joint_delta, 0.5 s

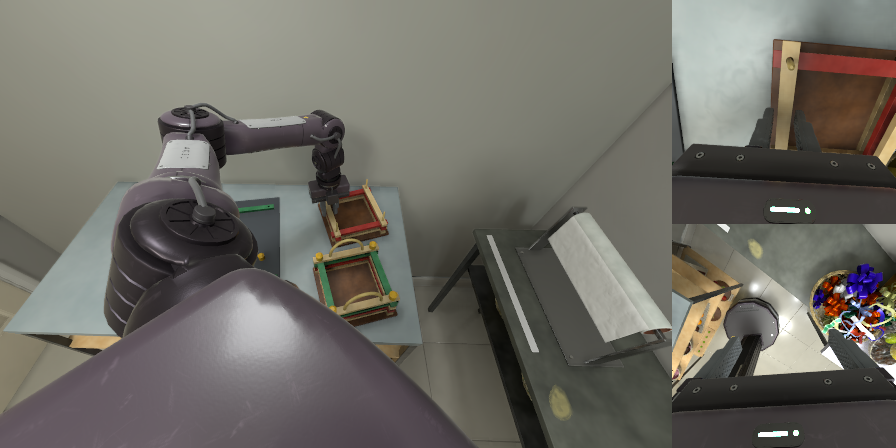R joints 1 137 13 118 -73 47 131, 380 -342 415, 0 0 -100, 0 -100 0, 110. L joints 53 72 -70 77 -73 -7 -22, 439 493 61, 0 0 -100, 91 -41 0, 26. Torso joints 813. Base. Head 50 52. Camera 103 59 697, 39 47 -79, 77 -64 0

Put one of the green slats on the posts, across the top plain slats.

R502500500501499500500500 L488635533631475545614500 B500500500 E499500
